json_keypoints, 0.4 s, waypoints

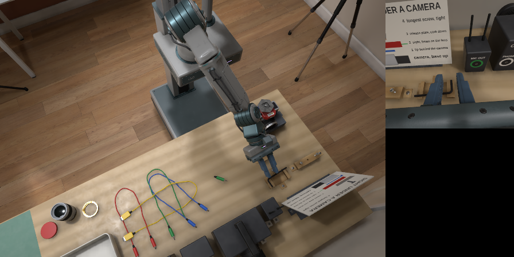R 736 -38 950, 82 4 -57, 4 -100 -1, 22. Base. Camera 820 -374 1841, -37 17 -91, 46 89 -2
{"arm": {"points": [637.2, -43.4, 1018.1, 735.1, -17.1, 950.3, 736.9, -59.5, 949.9]}, "base": [0.0, 0.0, 0.000]}

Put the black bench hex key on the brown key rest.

{"arm": {"points": [612.2, -44.6, 1069.0, 709.9, -18.3, 1001.0, 711.8, -60.7, 1000.6]}, "base": [0.1, 0.0, 0.000]}
